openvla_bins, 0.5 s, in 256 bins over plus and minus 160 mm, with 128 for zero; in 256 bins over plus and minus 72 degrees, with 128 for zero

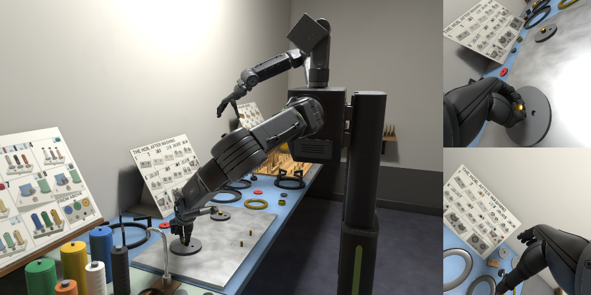R 32 -148 1561, 0 98 21, -93 -7 35, 81, tips 13 -10 103, 18 89 104, 3 89 105, -11 90 102, -24 88 86. L -115 302 1066, 1 98 20, 39 19 -90, 7, tips 13 -29 103, 19 -48 105, 6 -49 105, -8 -34 48, -18 -34 43. Base. Camera 555, 0 -98 -21

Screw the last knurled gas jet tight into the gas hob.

128 128 128 128 128 128 255 128 128 128 128 128 128 128 128 128 128 128 128 128 128 128 128 128 128 128 200 143 0 128 128 128 128 128 128 128 128 128 128 127 127 128 127 127 128 128 128
